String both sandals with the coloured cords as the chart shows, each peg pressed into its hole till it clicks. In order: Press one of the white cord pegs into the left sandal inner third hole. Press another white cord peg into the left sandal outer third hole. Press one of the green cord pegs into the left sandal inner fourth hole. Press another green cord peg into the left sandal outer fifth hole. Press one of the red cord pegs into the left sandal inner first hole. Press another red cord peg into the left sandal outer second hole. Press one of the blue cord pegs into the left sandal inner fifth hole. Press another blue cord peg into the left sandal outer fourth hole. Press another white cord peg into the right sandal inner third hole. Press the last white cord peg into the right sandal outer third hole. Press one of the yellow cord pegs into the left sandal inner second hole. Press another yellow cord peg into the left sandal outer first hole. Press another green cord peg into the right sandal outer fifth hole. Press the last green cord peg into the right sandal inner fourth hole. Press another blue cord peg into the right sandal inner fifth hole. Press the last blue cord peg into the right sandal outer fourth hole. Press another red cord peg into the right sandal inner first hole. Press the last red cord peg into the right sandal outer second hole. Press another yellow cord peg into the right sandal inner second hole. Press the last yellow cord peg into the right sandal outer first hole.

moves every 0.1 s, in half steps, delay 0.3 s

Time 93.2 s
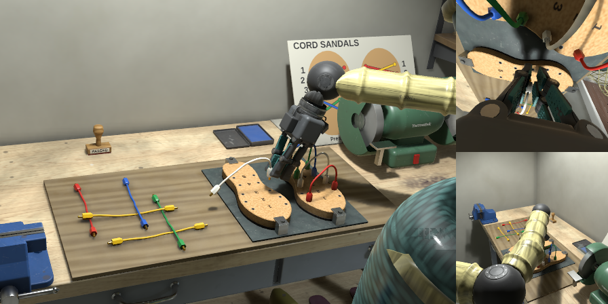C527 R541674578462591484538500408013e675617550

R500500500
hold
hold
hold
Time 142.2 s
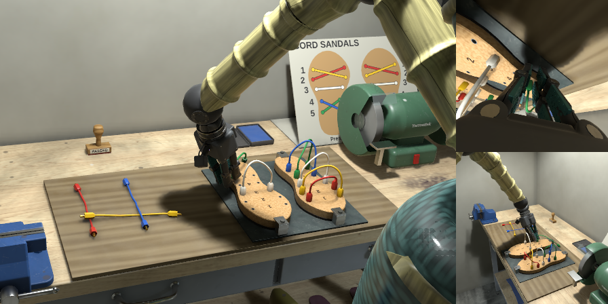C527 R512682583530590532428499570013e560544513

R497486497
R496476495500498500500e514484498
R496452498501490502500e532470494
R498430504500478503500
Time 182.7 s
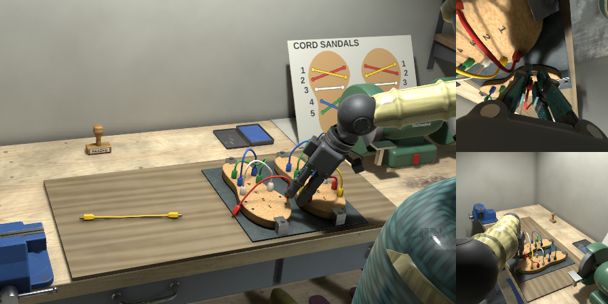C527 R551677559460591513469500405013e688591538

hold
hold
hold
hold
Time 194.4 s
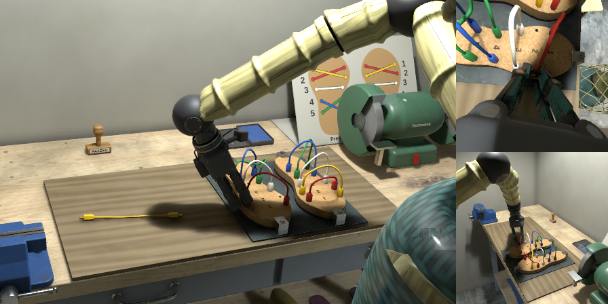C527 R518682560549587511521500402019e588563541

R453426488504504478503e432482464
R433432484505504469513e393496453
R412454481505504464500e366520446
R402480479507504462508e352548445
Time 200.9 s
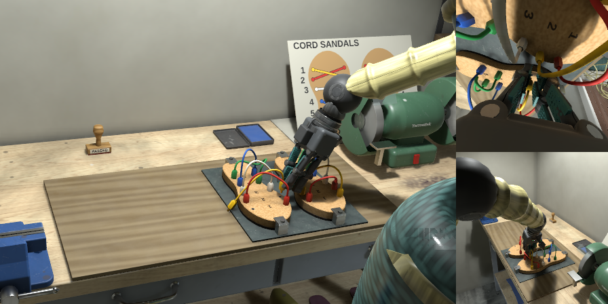C527 R548677571461591483539500408013e664562538

R499504498
R497508497
R497508497
R499506498
R499508498
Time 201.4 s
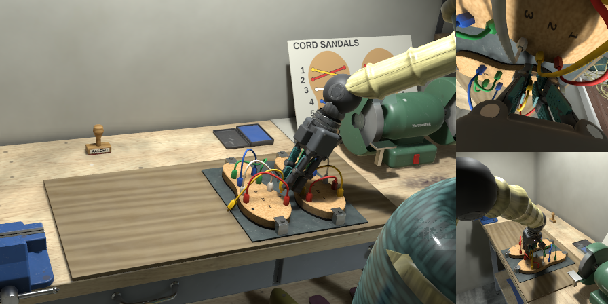C527 R548677570461591483539500408013e664562538

R499510498
R499510498
R500510497
hold
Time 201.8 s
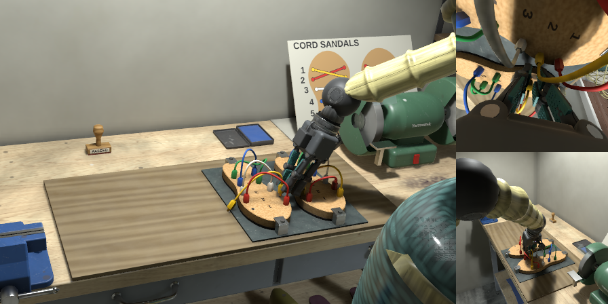C527 R548679570461591483539500408013e663563539

hold
hold
R499510498
R499516498
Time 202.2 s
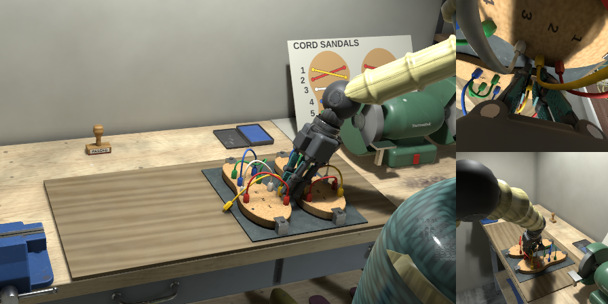C527 R548681570461591483539500408013e663564539

R499520498
R499522498
hold
hold
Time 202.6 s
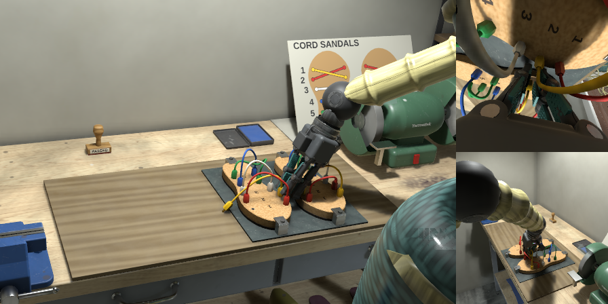C527 R548681570461590483539500408013e663564539

hold
hold
R499506498500500497510
R499502498500500497506
R499500498
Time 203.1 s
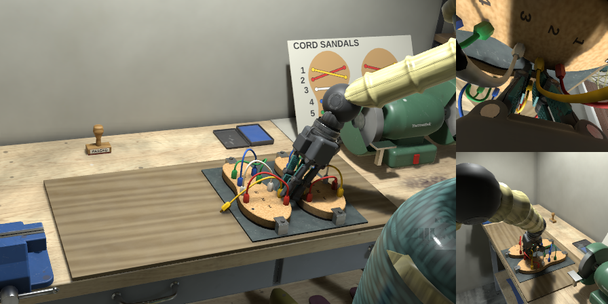C527 R548682570460590483539500408013e663565540

R500494497
R503486500
R505474503502500499500e513494491
R510448505503500497500
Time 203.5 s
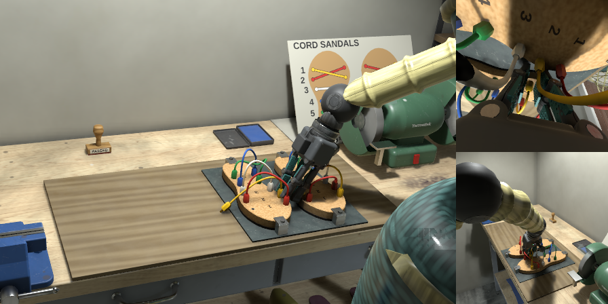C527 R547682570461590483539500408019e662565540

R510424502504498499500
R497410497507498496500
R477416491508500493505
R440442480508500493500
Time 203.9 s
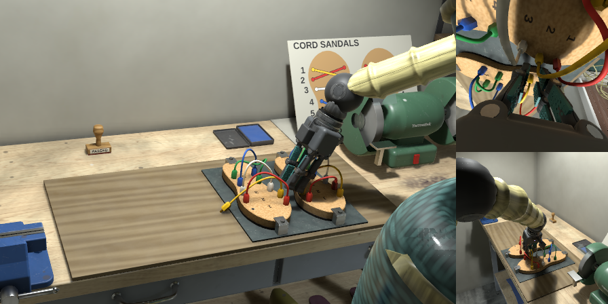C527 R549674571462591484539501408019e665562537

R412474468509498495509
R398498461509498495500e392454501
R397512460509500495511e382462501
R404532462510500496500
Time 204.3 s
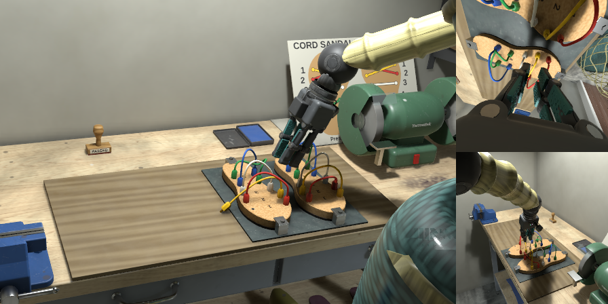C527 R541659568465593490540505409019e661551531

R414546468509498498500
R439546479507498499500
R465536488
R486518493
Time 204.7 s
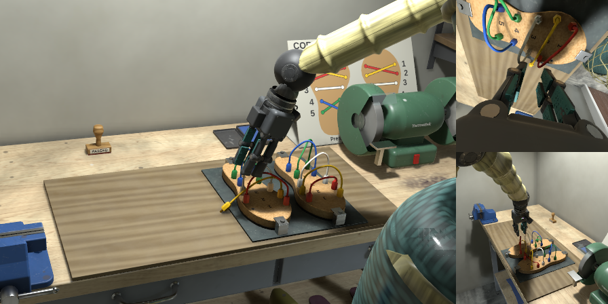C527 R520664560469595496541510409030e635542531

R496504498
hold
hold
hold
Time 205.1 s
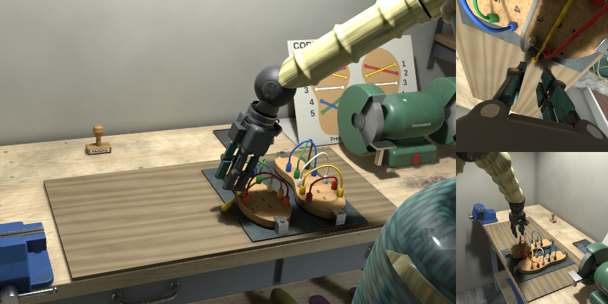C527 R513670558469595498542511410030e621541531

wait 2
R497512503497508497497
R491526505493514495493
R487542506489520494500
R488550508486522493500
R491546505490516495500
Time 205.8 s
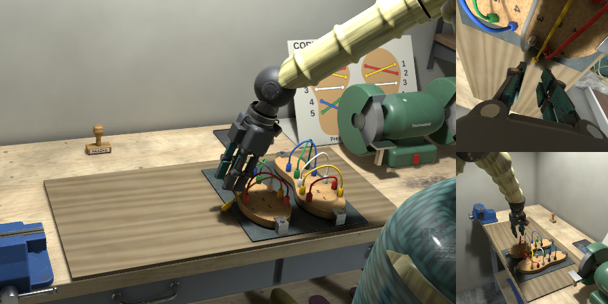C527 R513671558470595498540511409029e620541532

R494538500496510498500
R496526498
R497516497
R499508498500500500500
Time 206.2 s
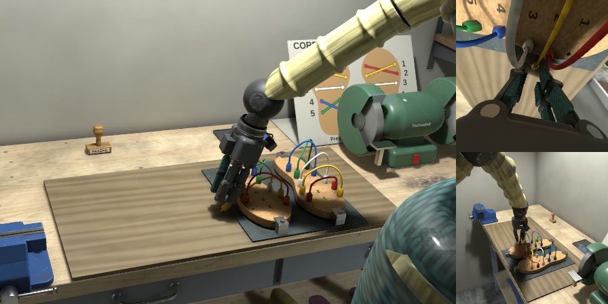C527 R510681560474596494527501404023e611546535

hold
hold
R500500500500500500477
R500500500
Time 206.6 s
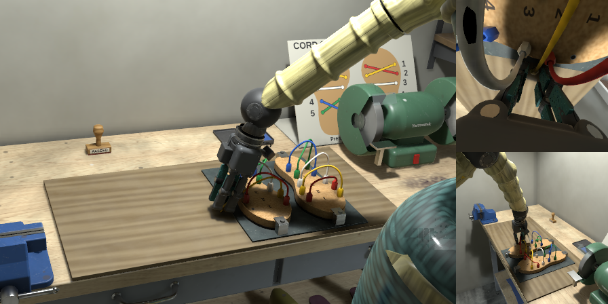C527 R510685559474596494525501403023e609548536

hold
hold
hold
hold
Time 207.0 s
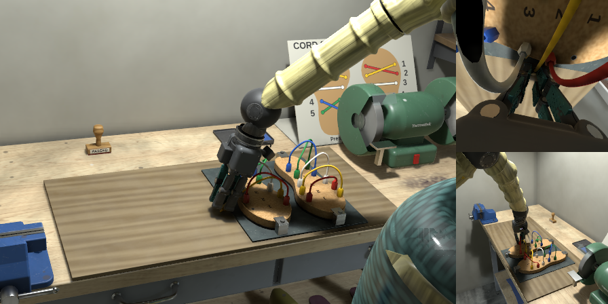C527 R510685559474596494525500403014e609548536

R499490498502498496500
R500478497502496490500
R500464494506490479500
R502456490511484467500
R508456485514480459500e419450440
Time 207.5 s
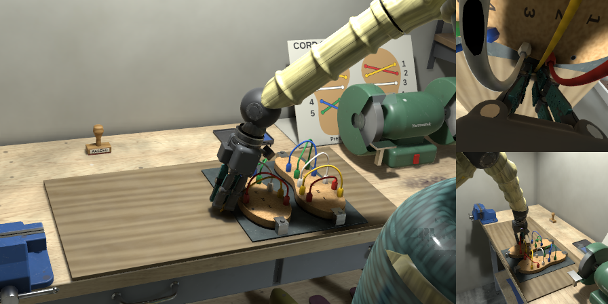C527 R510684559475597494525501403013e608547535

R516464481516478454500e411454434
R526478478520478453500e405458426
R534492476522478455500e402466423
R539504474521480460500e409474428
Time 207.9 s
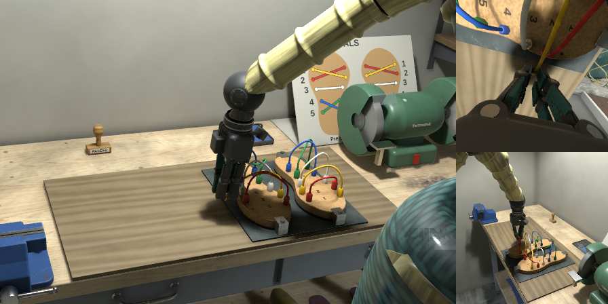C527 R511676558496600499536501407013e597538526

R537510479518484466500
R531516484512490477500
R518518490506494489500
R510512496503498495500
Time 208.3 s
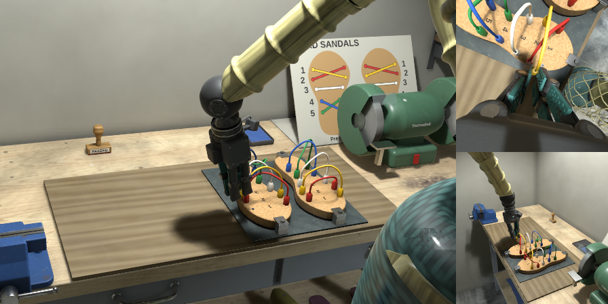C527 R518673553526595516551501414013e578531511

hold
hold
hold
hold
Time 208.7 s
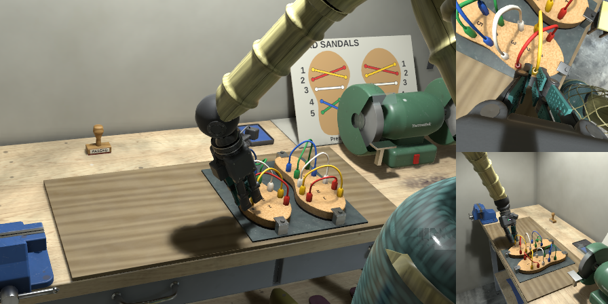C527 R522676551536590523555500417013e569530505

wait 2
R499504498
R499508498
R500508500
R500508500
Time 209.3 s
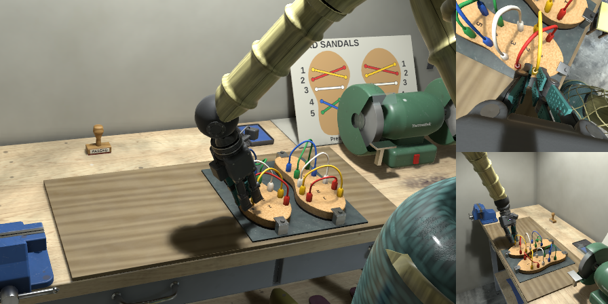C527 R522676551536590523555500416013e569530505

R500508500
R500508500
R499510498
R499510498
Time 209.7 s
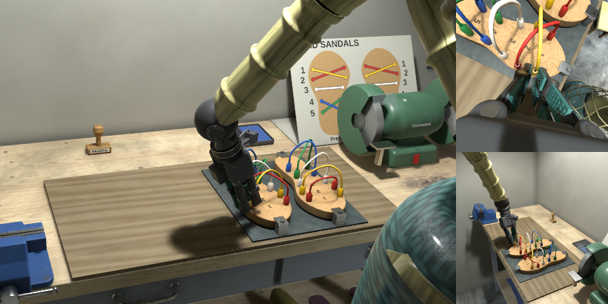C527 R522679551536590523555500416013e568531505

R500508500
hold
R500506500
hold
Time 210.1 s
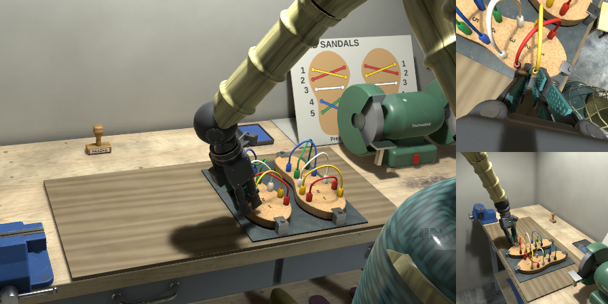C527 R522680551537590524555500416013e566532505

hold
R500512500
R500518500
R500520500
R500520500
R500514500
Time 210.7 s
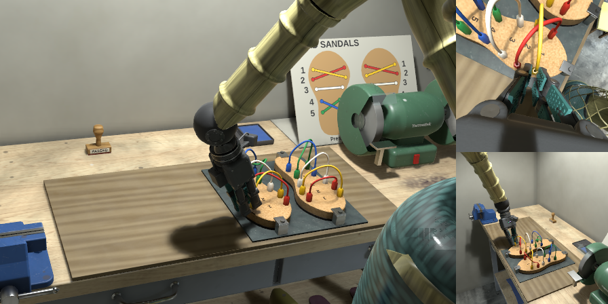C527 R522680551537590524555500416013e566532505

hold
hold
R500508500498500504510
R500502500498500504506
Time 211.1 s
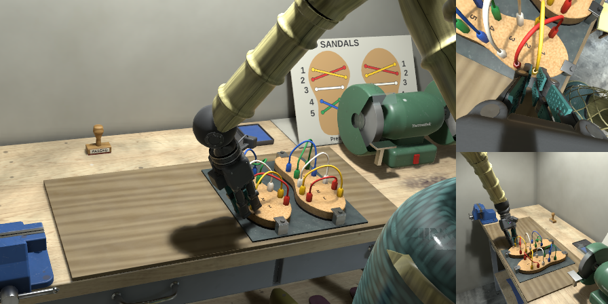C527 R522681551537590524555500416013e565533505

R500500500
R499494498
R497488497
R495476497
R489450494
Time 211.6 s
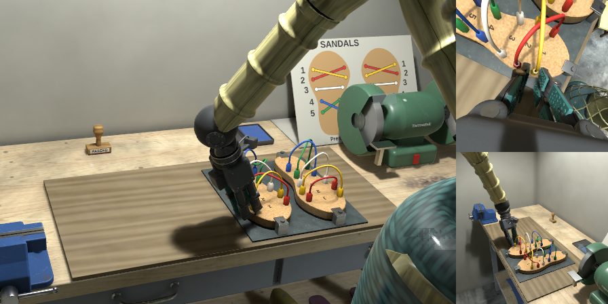C527 R522682551536590523555500416019e566533505

R485424489e538466480
R483404480497500503500
R481398472495500507513
R476404454492500509500
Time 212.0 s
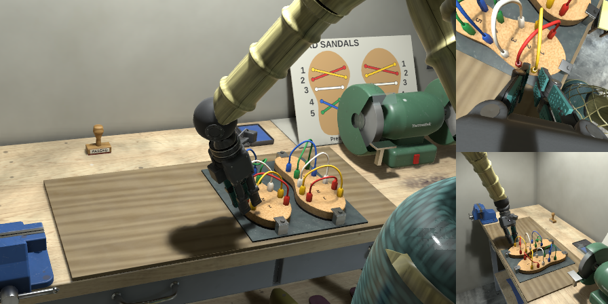C527 R521676550535591523555500416019e568530504

R475416434492500509533
R475428419494500511500
R475438410492500512521e546468471
R477446406491500511500
